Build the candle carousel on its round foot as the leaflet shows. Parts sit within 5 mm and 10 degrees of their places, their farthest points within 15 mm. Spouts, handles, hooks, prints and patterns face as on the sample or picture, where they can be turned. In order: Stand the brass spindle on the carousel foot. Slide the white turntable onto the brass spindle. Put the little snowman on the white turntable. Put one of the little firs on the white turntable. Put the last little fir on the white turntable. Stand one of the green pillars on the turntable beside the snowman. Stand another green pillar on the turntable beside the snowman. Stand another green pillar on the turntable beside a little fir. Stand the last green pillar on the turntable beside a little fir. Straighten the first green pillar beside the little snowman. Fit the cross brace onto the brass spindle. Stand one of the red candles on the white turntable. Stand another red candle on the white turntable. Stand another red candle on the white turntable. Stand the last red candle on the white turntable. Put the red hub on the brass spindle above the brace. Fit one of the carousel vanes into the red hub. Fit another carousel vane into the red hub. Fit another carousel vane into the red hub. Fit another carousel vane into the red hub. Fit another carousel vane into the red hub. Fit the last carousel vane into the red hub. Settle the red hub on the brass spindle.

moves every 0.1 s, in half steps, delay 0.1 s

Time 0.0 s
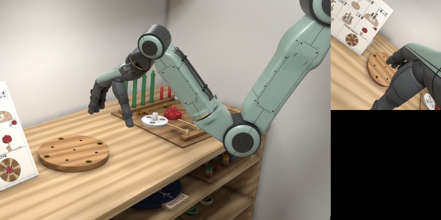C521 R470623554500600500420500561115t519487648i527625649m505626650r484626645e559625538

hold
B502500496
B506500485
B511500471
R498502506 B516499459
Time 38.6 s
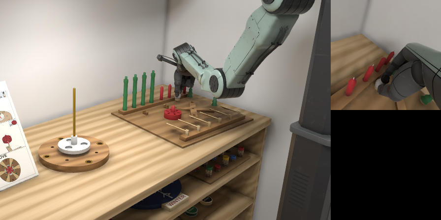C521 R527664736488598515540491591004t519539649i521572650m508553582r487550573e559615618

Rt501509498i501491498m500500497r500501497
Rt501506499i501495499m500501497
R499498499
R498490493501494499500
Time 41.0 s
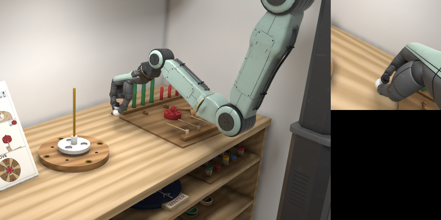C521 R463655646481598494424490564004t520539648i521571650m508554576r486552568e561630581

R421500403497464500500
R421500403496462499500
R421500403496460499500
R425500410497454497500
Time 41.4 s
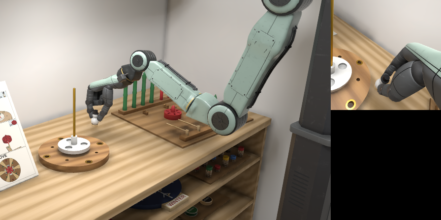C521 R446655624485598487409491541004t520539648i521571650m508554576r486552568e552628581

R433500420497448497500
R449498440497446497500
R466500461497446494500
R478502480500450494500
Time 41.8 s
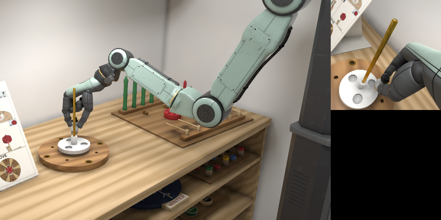C521 R434655608494598482400495502004t520539648i521571650m508554576r486552568e539622585

R487502491501456496500
R494506495500466497500
R496508496500478497500
R499506499501490499500
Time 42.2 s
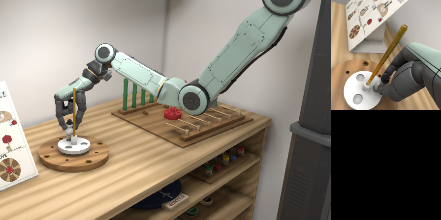C521 R431657606503598483404498472004t520539648i521571650m508554576r486552568e532617590

Rt502511497i501491497
Rt501507498i500494498
Rt501506499i500496499m500500501
Rm500500502r500499501
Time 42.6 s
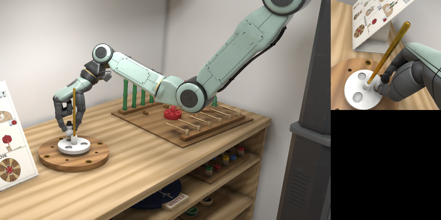C521 R431657606504599483405498470004t520539648i521572650m508554576r486552568e531617590

R500502500i501495499r500499502
R500504500500500503500
R500506500
R501508501
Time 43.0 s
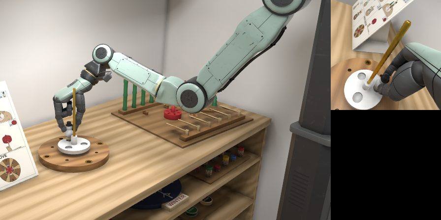C521 R431658606503599483405497470004t520540649i521573650m508554578r486551569e532617590

R501508501
R500510500
R500510500
R500508500
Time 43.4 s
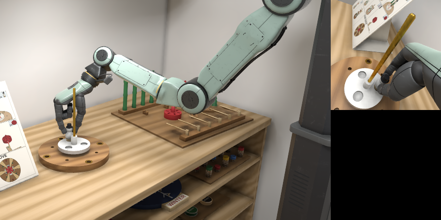C521 R431660606502599483405497470004t520540649i521573650m508554578r486551569e532617590

R500504500
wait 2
Rt500503499i500497499
Rt500501500i500499500
Rt500499500i500501500
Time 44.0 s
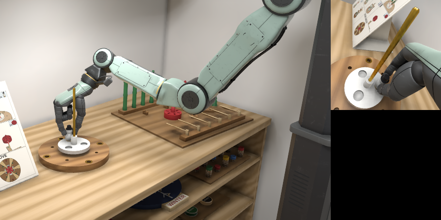C521 R431661606502599483405497470005t520539649i521573650m508554578r486551569e532617590

hold
Rt500499500i500501500
Rt500499500i500501500
Rt500495500i499506500
Rt500492500i499508500m500499505r500498505
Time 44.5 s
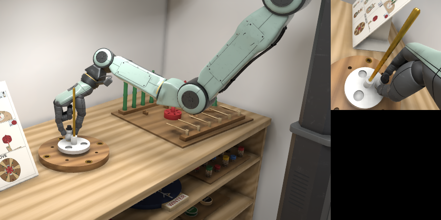C521 R431660606502599483405497470008t520537649i521575651m508554578r486551569e532617590

Rt500491500i499509500m500500505r500498507
Rm500499508r500498507
Rm499499506r500499505
Rr500500503
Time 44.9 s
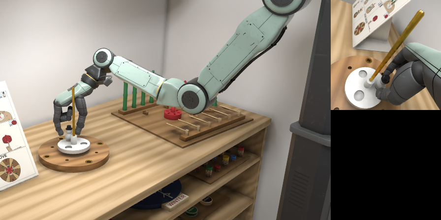C521 R431660606502599483405497470021t520528649i520585651m508553585r487548577e532617590

Rm500500503
Rr500500501
hold
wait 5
R500494500501500501500
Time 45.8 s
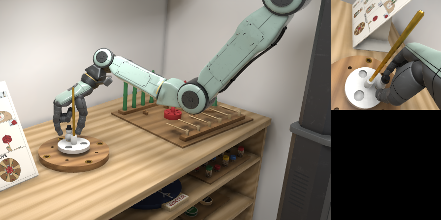C521 R431660606502599483405497470022t520528649i520585651m508552589r487548580e532617590

R500480500
R501476501503508500500
R504480504510522501500
R513488512514534502500
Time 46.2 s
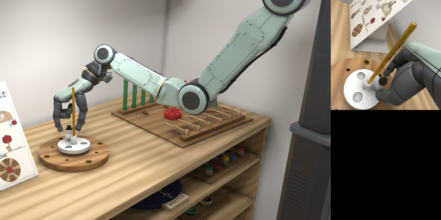C521 R431656607500599487403498478022t520528649i520585651m508552589r487548580e534619588

R526490521517542502500
R546490539519548503500
R568492562518548501500
R584494577517544499500
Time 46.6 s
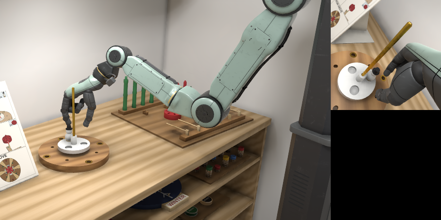C521 R441654616497600501401496512022t520528649i520585651m508552589r487548580e546626581

R590498582515536498500
R593502582513532495500
R593502582511528494500
R592502584511526494500
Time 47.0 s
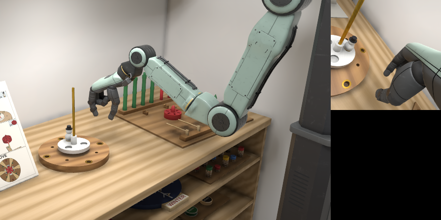C521 R462654635499599511407496536022t520528649i520585651m508552589r487548580e558630579

R593502585510526495500
R594502583510524495500
R594504583510522495500
R593504585508522494500
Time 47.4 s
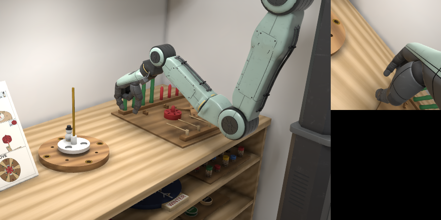C521 R482654654504598517415494553022t520528649i520585651m508552589r487548580e566632578

R593504585510522492500
R593504585510522492500
R593504585507522493500
R593504585507522493500
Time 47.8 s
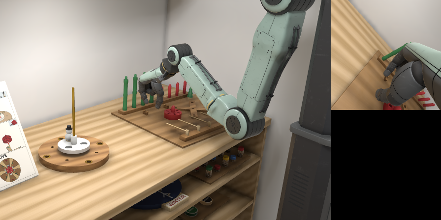C521 R503654672512597521425494566022t520528649i520585651m508552589r487548580e570632580

R593504585508522494500
R592504584508522494500
R593502585507522493500
R593504585507522490500
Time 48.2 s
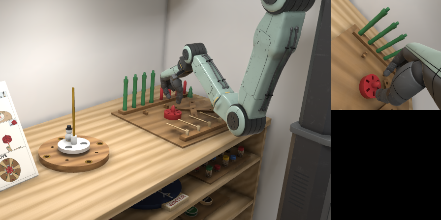C521 R524655691519595523437494578022t520528649i520585651m508552589r487548580e571631585

R592504586508522491500
R592504586508524491500
R592504586507526490500
R592504586507530490500
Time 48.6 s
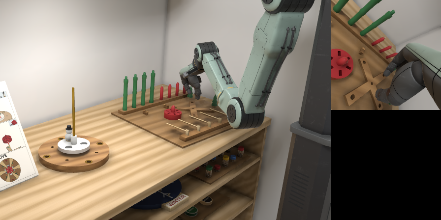C521 R545656710529593523452493588022t520528649i520585651m508552589r487548580e572629595

R592504586508534488500
R578506574508536485500
R558506555506538484500
R534508537506532487500
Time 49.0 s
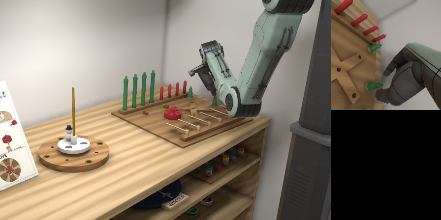C521 R563657726543589517478493597022t520528649i520585651m508552589r487548580e571624606

R517514520505522491500
R508514510503512494500
hold
hold
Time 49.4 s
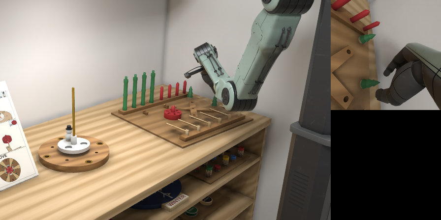C521 R566659729549586514488491599022t520528649i520585651m508552589r487548580e569622609

R500500500500500500500
hold
R500506500t500504500i500494500
R501514499t500506500i500492500
R501522499t500506500i501492500
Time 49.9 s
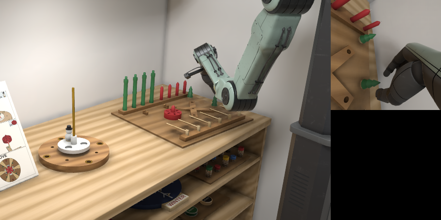C521 R566660728549586513488491599016t520531649i520580651m508552589r487548580e569622609

R501528501t500505500i501492500
R501528501t500505500i501492500
R500524500t500505500i501492500
R499514499t500505500i501492500
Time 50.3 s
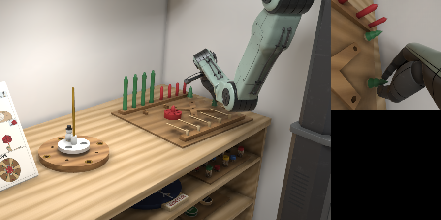C521 R566666729549586514488491599005t520537649i521571651m508552589r487548580e569622609

R499506499t500502499i500496498
Rt500506498i501492497m500500499r500500498
Rt501512496i502489495m500500496r500500496
Rt501513496i502488496
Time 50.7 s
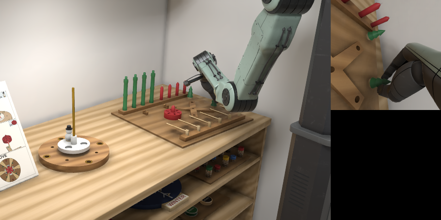C521 R566667728549586514488491599002t519539648i522568650m508552588r487548577e569623609

Rt501508498i501492498m500500496r500500496
Rt501504499i501496499m500500496r500500497
Rm500500496r500500497
R500496500i501495498m500500496r500501497
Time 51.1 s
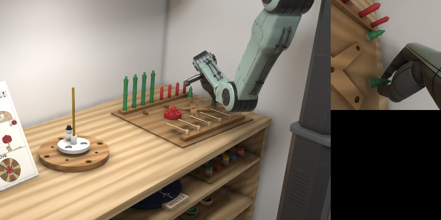C521 R566667729549586514488491599003t520538648i522568650m508552582r487548573e569623609

R500492500t501505499m500500497
R500486500
R500480500m500501499r500502499
R500482500
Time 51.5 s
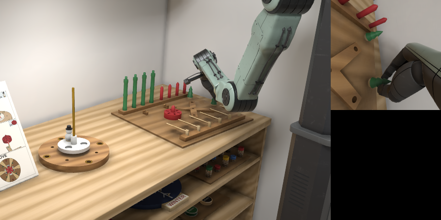C521 R566664729549586514488491599003t520538648i522568650m508553579r487550571e569622609

hold
hold
hold
R494486492503494497500
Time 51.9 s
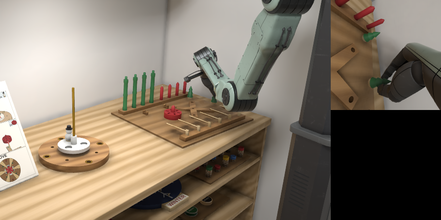C521 R566663729549586514488491599003t520538648i522568650m508553579r487551570e569622609

R483472480503486494500
R462466452503476494500
R444464428503468497500t501506499
R434470410503468497500
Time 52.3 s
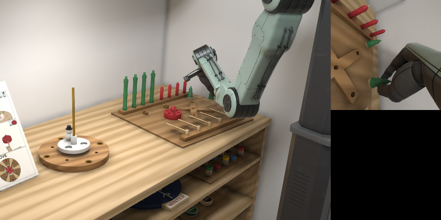C521 R558656719548584524471489595003t520539648i522568650m508553579r487551570e570627598

R426476400500472497500t502507498i501493498m500500499r500500499
R424484396499476499500t502508498i501492498m500500498r500500498
R423488397500480500500t501509497i501490497
R424492396497482500500t501510497i501489496m500500498
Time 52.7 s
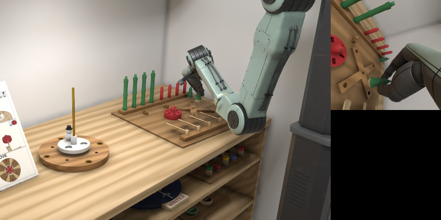C521 R541651697544583535453489587002t520539648i522568650m508554577r487551569e572632581

R424492396497482500500t501512497i502488496r500501499
R424492396499484501500
R424494396497484500500i502489496
R422494396497484500500
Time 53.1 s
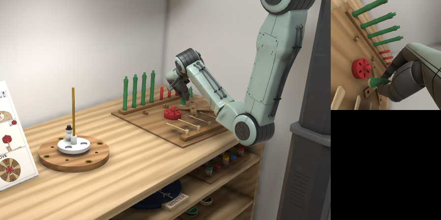C521 R524649674539583540441489580002t520539648i522568650m508554576r487552568e576634570

R422496396497484500500
R422496396497484500500
R423496397499484501500
R420496397499486501500
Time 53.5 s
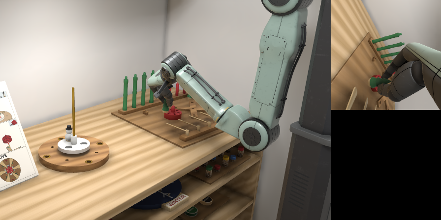C521 R507648651534583544432489572002t520539648i522568650m508554576r487552568e579634565

R420496397497486500500
R419498399497484500500
R419498399496484502500
R418498400496484502500
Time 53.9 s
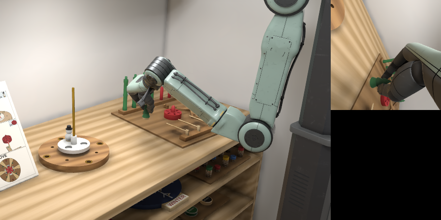C521 R489647629528583547424489564002t520539648i522568650m508554576r487552568e575634565

R416500402497484500500
R415500401497482500500
R412500404497482500500
R409504406497480500500
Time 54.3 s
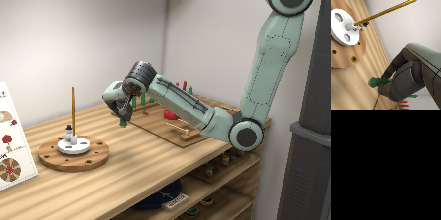C521 R470647607522583550416490553002t520539648i522568650m508554576r487552568e564633563

R405506411496478502500
R400510422496476502500
R395514437497472500500
R399522468496470499500
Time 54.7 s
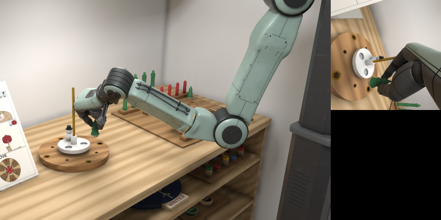C521 R448649590513584553408491537002t520539648i522568650m508554576r487552568e551629560

R411530497493472499500
R437532513494478500500
R463528517494486500500
R484516512
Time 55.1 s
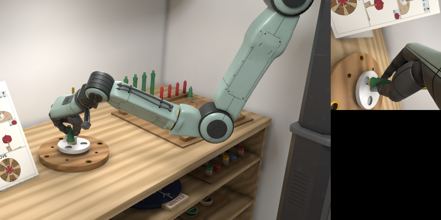C521 R433655591507586551403495522002t520539648i522568650m508554576r487552568e543627562

R494504503
Rt502510497i501491497
Rt502506498i501495498
Rt502504499i501496499r500499501
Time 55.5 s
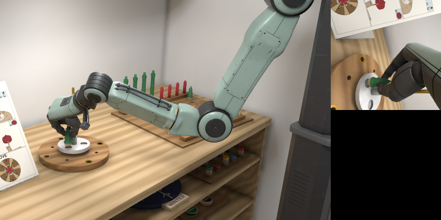C521 R433656591506586551403494522002t520539648i522568650m508554576r487552568e543627562

R500502503m500500501
R499504501i500495499m500500502r500499502
R500506500t500505499
R500508500
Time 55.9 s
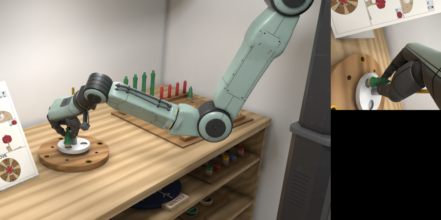C521 R433657592506586551403494522003t521539648i521569650m508554578r487551569e543627562

R500512500
R500512500
R501510499
R501508499
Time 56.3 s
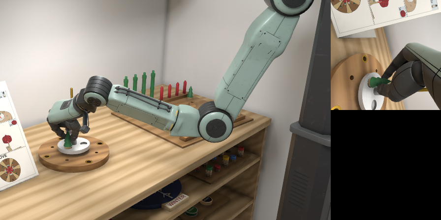C521 R433659592506586551403494522003t521539649i521569651m508554578r487551570e544627562

R501506501
hold
R500500500
hold
Rt500504499i500496499
Rt500501500i500499500
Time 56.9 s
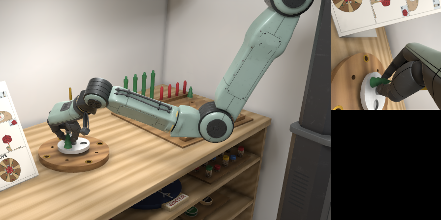C521 R433660592506586551403494522003t521539649i521569651m508554578r487551570e544627562

Rt500499500i500501500
hold
Rt500499500i500501500
Rt500499500i500501500
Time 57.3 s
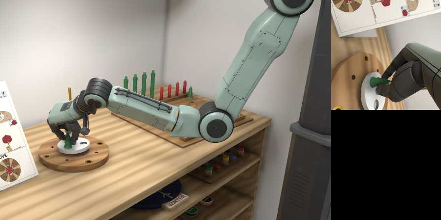C521 R433660592506586551403494522005t520538649i521570651m508554578r487551570e544627562

Rt500497500i499503500
Rt500494500i499508500m500500502r500499503
Rt500491500i499511499m500499506r500499506
Rt500490500i499511499m500500505r500499506
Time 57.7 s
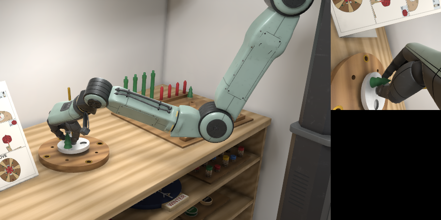C521 R433660592506586551403494522012t520533649i521576651m508554580r487550572e544627562

Rt499494500m499499507r500499506
Rt499498500m499499505
Rt500501500m500499504r500499503
Rt500502500m500500502
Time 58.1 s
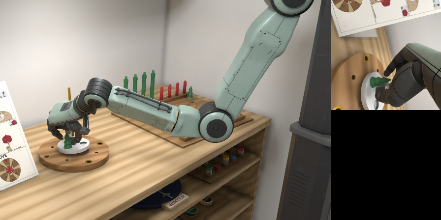C521 R433660592506586551403494522023t519526649i520585650m508552588r487549579e544627562

hold
Rm500501501
R500498500
R500486500
R503472497499502501500
R518460489498510509500
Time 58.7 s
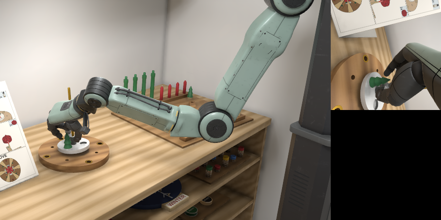C521 R433658592506586551403494522022t520528649i520585650m508553589r487548580e544627562

R537452480495518514500
R567454486491528516500
R591458504487538515500
R599470536484538512500
